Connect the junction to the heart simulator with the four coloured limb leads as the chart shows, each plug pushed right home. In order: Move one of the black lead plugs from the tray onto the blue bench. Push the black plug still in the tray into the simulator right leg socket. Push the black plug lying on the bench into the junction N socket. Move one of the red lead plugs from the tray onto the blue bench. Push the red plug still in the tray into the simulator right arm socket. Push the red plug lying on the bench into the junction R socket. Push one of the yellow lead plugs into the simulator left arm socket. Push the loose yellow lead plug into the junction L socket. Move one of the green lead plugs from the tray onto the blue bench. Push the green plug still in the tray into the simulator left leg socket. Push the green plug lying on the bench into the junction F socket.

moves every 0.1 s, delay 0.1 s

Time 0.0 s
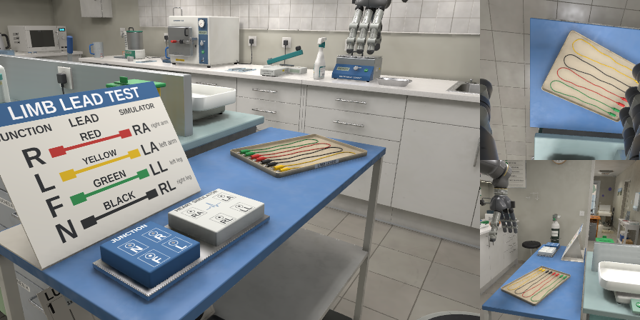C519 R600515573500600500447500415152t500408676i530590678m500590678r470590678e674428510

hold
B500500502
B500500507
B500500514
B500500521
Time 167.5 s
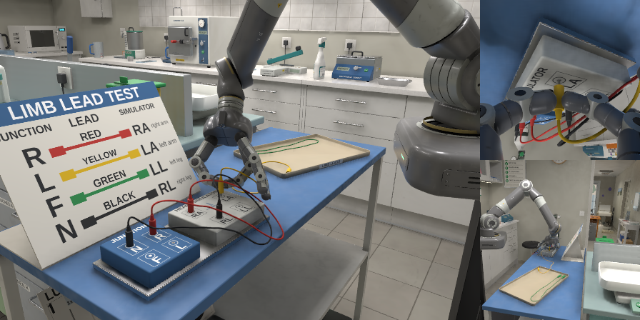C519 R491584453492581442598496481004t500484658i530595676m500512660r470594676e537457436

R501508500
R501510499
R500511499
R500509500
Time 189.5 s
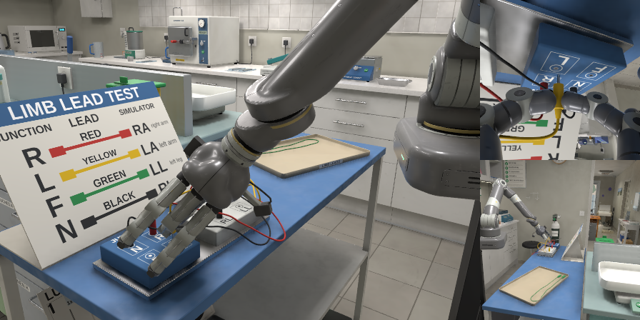C519 R473580402439578515472496404005t500484658i530595676m500512660r470595676e582454381

R502504501502499505500
R502502500502499505500
R500502500e516526477
R500504501e507517487
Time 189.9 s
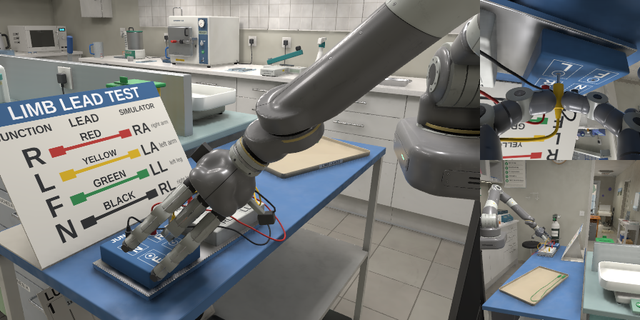C519 R474582402434573515473496404005t500484658i530595676m500512660r470595676e590467368

R500506501501500501500e502510493
R500505500e501507495
R501503500
hold
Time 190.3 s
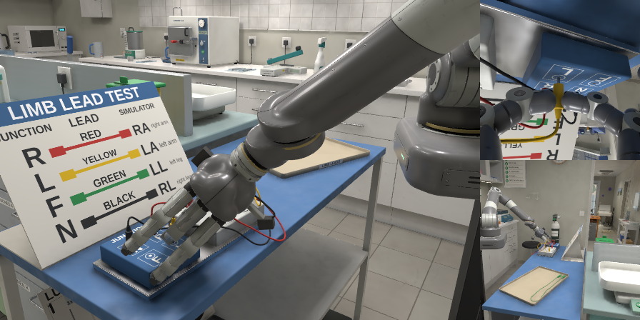C519 R473583402433573516473497404005t500484658i530595676m500512660r470595676e592472364

hold
R500505501
R500507501
R500509500
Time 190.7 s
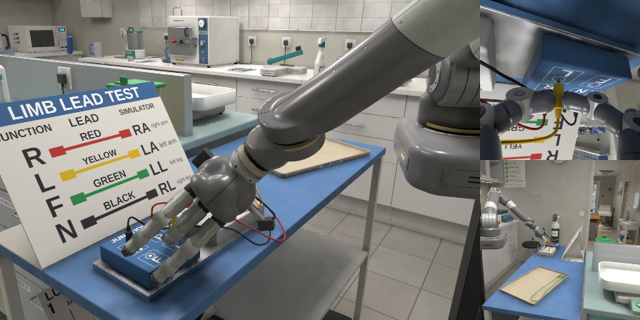C519 R473584402433572516473497404005t500484658i530595676m500512660r470595676e592473364

R501509500
R501510500
R500511500
hold
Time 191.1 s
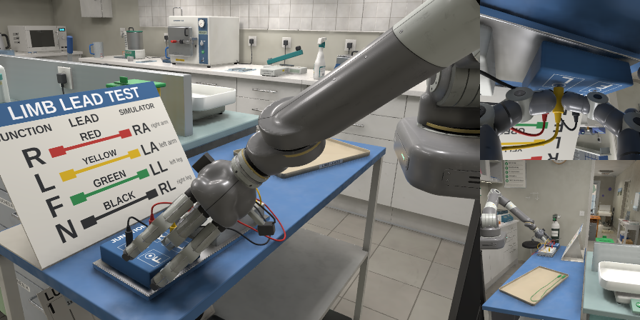C519 R473586402433572516473497404005t500484658i530595676m500512660r470595676e592475362

hold
hold
R500505501
R500506501
R500507500
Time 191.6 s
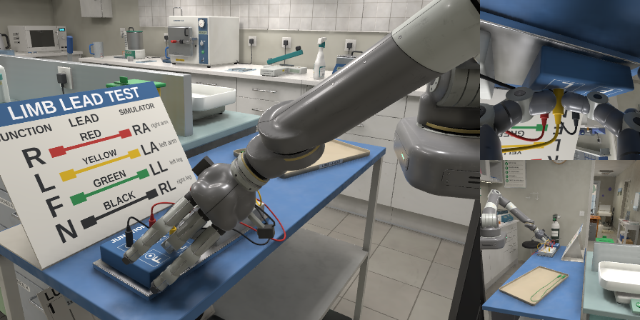C519 R473587402433572516473497404005t500484658i530595676m500512660r470595676e592477361

hold
hold
R500504500t500513492i500502499m500479486r500502499
R500501500t500505496i500514493m500491493r500514493
R500499501t500495501i500522487m500505499r500523486
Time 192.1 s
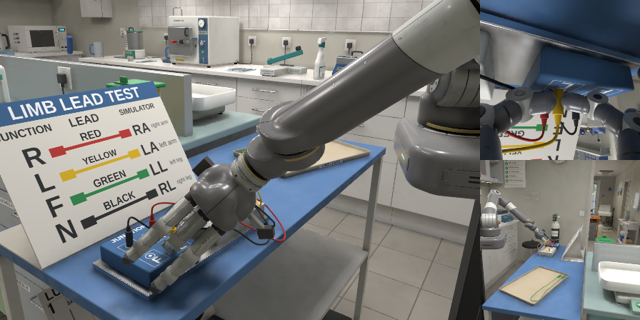C519 R473587402433572516473497404005t500484658i530595676m500512660r470595676e592477361

R500497501t500491502i500519488m500511500r500521486
Rt500490502i500516489m500513501r500516489
R500498500t500494500i500511491m500508501r500510492
hold
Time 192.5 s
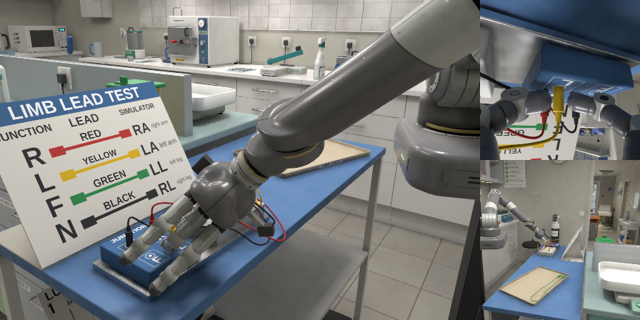C519 R473587402433573516473497404020t500477659i530618663m500520660r470619661e592475362

R500500500t500500499i500503497
Rm500499500
hold
hold
R501492500t500491500m500508500
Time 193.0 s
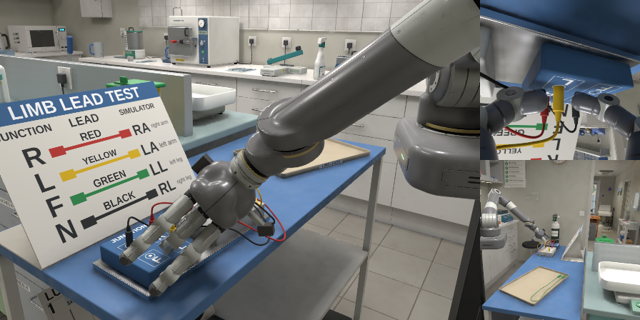C519 R473586402433573516473497404024t500475658i530624657m500523660r470624657e592475362

R503482500t500486504m500517508
R505472501t500483512m500518514
R506467503499501499500t500483516
R506471509499502498500m500508509
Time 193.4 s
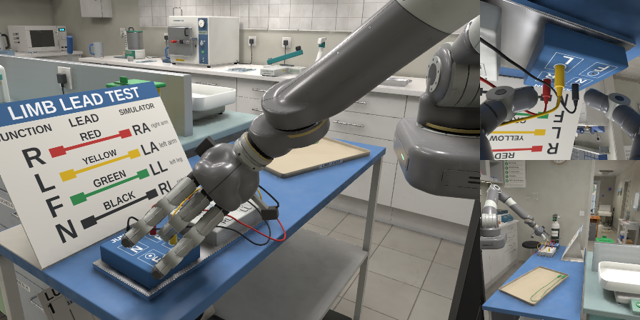C519 R475579402433573516473497404050t500464663i530624657m500537668r470624657e593466368

R507478518500503497500m500504504
R507483522499504497500t500496502e486458555
R507484528499505496500t500498500e483460563
R508485534499506495500t500501499e484464566
